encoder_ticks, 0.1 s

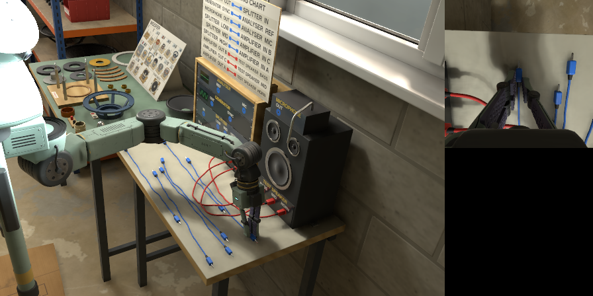R joints -20 88 84 90 -92 -83 19, 732 -297 23, 0 -24 -97, -100 -1 0, 11. Torso joints 621. Base. Camera 69 -1115 954, 47 71 -52, 86 -51 7
1826,3044,3007,3073,1002,1108,2265,11,621,0,0,2048

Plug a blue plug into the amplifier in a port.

1817,3054,2993,3083,993,1094,2256,0,621,0,0,2048
